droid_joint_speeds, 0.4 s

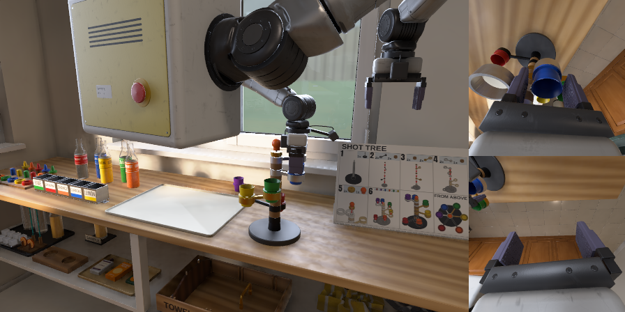R joints -21 125 15 124 114 -65 20, 398 -364 1238, 0 0 -100, 34 -94 0, 94. L joints 94 -5 -115 94 93 -65 29, 403 -125 1044, 0 0 -100, -93 -36 0, 60. Torso joints 563. Base. Camera -432 -508 1294, 78 58 -23, 59 -81 0

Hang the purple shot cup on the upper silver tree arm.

[0.00, 0.00, 0.00, 0.00, 0.00, 0.00, 0.00, 0.00, 0.08, 0.04, 0.08, 0.04, 0.07, -0.07, -0.01, 0.36, 0.000, 0.000, 0.000, 0.000]
